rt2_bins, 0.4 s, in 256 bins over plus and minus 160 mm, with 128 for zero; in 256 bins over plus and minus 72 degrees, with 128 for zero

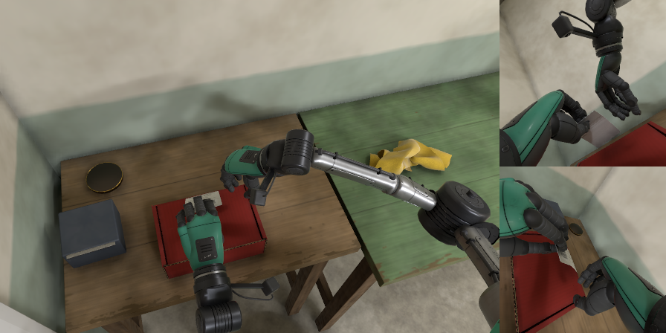R 625 -157 134, 0 0 -100, 96 29 0, 22, tips 15 28 125, 21 65 126, 4 65 125, -13 66 122, -28 68 109. L 627 -62 167, 77 -40 -50, -44 23 -87, 0, tips 16 -41 123, 21 -52 125, 5 -51 125, -12 -46 120, -27 -49 109. Base. Camera 307 136 851, 40 -40 -82, -67 -74 4

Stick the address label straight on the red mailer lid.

0 128 128 128 128 128 128 196 128 128 128 128 128 128 128 128 128 128 128 128 128 128 128 116 132 102 128 128 128 255 128 128 128 128 128 128 128 128 128 128 128 128 128 128 128 128 128 128
